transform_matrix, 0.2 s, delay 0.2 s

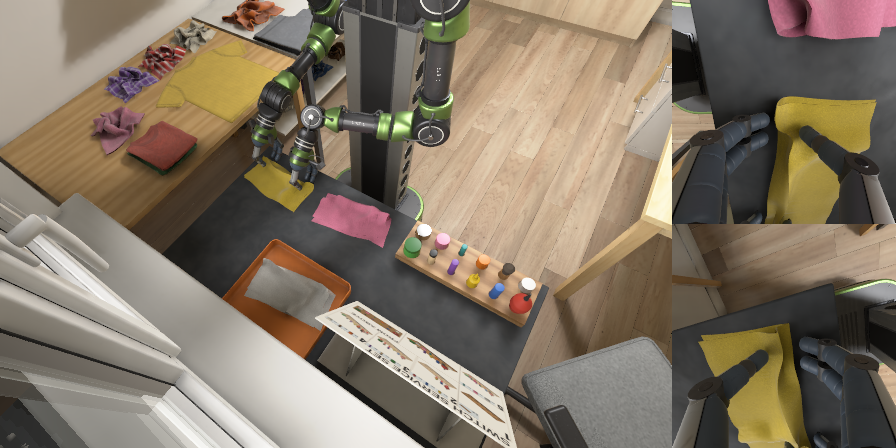R 277 -235 19, 10 -1 -99, -98 19 -10, 34, tips 0 -26 146, 12 25 147, -12 25 146. L 292 -65 19, 10 0 -99, 99 -6 10, 33, tips 0 26 146, 12 -24 147, -12 -24 146. Base. Camera 831 509 1000, -40 -34 -85, -56 83 -7
right matrix: -0.192 -0.976 0.102 0.277 -0.981 0.192 -0.009 -0.235 -0.011 -0.102 -0.995 0.019; gripper: 0.034; thumb: 0.000 -0.026 0.146; index: 0.012 0.025 0.147; middle: -0.012 0.025 0.146
left matrix: 0.060 0.993 0.105 0.292 0.998 -0.061 0.001 -0.065 0.007 0.105 -0.994 0.019; gripper: 0.033; thumb: 0.000 0.026 0.146; index: 0.012 -0.024 0.147; middle: -0.012 -0.024 0.146
base: 0.000 0.000 0.000

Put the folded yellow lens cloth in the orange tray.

right matrix: -0.192 -0.976 0.106 0.284 -0.981 0.192 -0.006 -0.236 -0.015 -0.105 -0.994 0.018; gripper: 0.020; thumb: 0.000 -0.017 0.145; index: 0.012 0.019 0.147; middle: -0.012 0.018 0.146
left matrix: 0.060 0.992 0.108 0.298 0.998 -0.060 0.001 -0.065 0.007 0.108 -0.994 0.018; gripper: 0.018; thumb: 0.000 0.017 0.145; index: 0.012 -0.018 0.147; middle: -0.012 -0.018 0.146
